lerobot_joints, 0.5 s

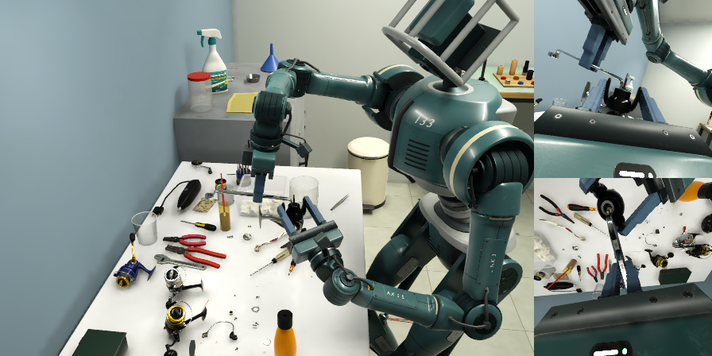R joints 105 2 -90 70 -85 95 -97, 503 47 1040, 15 -4 -99, 24 97 0, 12. L joints 6 18 -9 108 -53 56 -76, 425 71 1009, 22 -87 43, -97 -20 9, 56. Torso joints 353. Base. Camera 691 967 1609, -19 -85 -49, -97 23 -2
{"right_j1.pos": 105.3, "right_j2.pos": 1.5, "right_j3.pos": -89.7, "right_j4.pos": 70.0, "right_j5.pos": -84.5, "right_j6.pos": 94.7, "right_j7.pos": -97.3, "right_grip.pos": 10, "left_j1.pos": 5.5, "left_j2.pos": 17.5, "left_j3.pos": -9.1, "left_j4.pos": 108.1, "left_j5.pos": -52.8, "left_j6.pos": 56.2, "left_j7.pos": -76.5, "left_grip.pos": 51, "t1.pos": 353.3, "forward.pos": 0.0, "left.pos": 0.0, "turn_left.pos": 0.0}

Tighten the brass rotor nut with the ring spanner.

{"right_j1.pos": 105.2, "right_j2.pos": 1.6, "right_j3.pos": -89.7, "right_j4.pos": 70.8, "right_j5.pos": -84.6, "right_j6.pos": 94.5, "right_j7.pos": -96.8, "right_grip.pos": 0, "left_j1.pos": 5.5, "left_j2.pos": 17.5, "left_j3.pos": -9.1, "left_j4.pos": 108.1, "left_j5.pos": -52.8, "left_j6.pos": 56.2, "left_j7.pos": -76.5, "left_grip.pos": 42, "t1.pos": 353.4, "forward.pos": 0.1, "left.pos": 0.0, "turn_left.pos": 0.0}
